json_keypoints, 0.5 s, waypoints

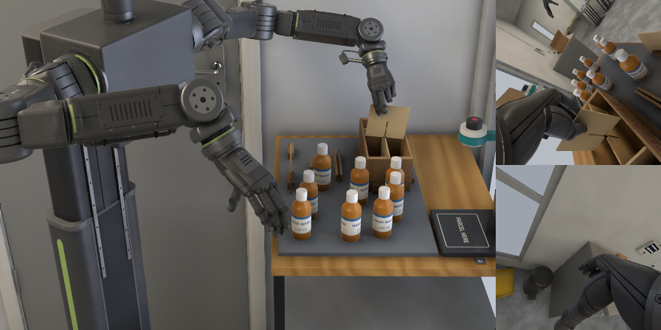R 523 -215 378, 0 0 -100, 100 0 0, 81, tips 13 -10 103, 18 89 104, 3 90 105, -11 90 102, -24 88 86. L 348 600 185, 25 5 -97, -52 85 -9, 0, tips 12 -34 104, 20 -45 105, 5 -45 105, -8 -36 47, -18 -35 43. Base. Camera 1107 -1042 1044, -51 70 -49, 82 57 -3
{"right": {"points": [523.7, -214.7, 498.0, 473.1, -214.5, 378.2, 573.7, -214.6, 377.9], "thumb": [12.5, -10.3, 103.3], "index": [17.8, 89.0, 104.3], "middle": [3.3, 89.6, 105.3], "ring": [-10.5, 89.9, 102.2], "little": [-23.7, 87.8, 85.8]}, "left": {"points": [317.2, 593.3, 301.0, 342.4, 608.1, 184.1, 352.9, 591.2, 186.0], "thumb": [12.2, -34.2, 104.3], "index": [20.2, -44.9, 105.1], "middle": [5.1, -45.2, 104.9], "ring": [-8.2, -35.7, 47.4], "little": [-18.3, -34.7, 42.9]}, "base": [0.0, 0.0, 0.000]}

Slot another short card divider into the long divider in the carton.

{"right": {"points": [524.0, -214.9, 497.8, 473.5, -214.5, 377.9, 574.1, -214.6, 377.7]}, "left": {"points": [303.6, 584.3, 279.9, 339.2, 605.2, 166.8, 349.6, 588.1, 168.7], "thumb": [13.5, -48.3, 99.0], "index": [18.3, -37.5, 102.1], "middle": [4.6, -38.2, 101.2], "ring": [-8.3, -34.9, 47.9], "little": [-18.1, -34.7, 42.9]}}
